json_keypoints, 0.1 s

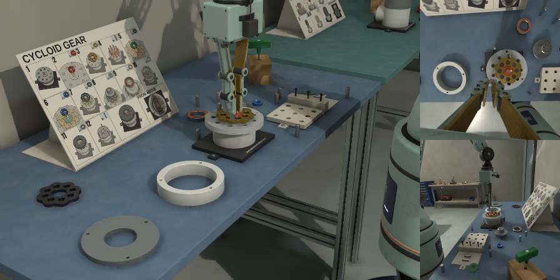R 533 62 142, 0 3 -100, -55 -83 -2, 10. Base. Camera 363 1304 653, 16 -88 -44, -98 -17 -2
{"arm": {"points": [533.2, 58.8, 262.0, 541.0, 75.0, 142.4, 524.2, 49.7, 141.8]}, "base": [0.0, 0.0, 0.000]}

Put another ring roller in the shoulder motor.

{"arm": {"points": [541.0, 46.3, 261.0, 546.5, 54.9, 141.0, 535.5, 38.2, 141.0]}, "base": [0.0, -0.1, 0.000]}
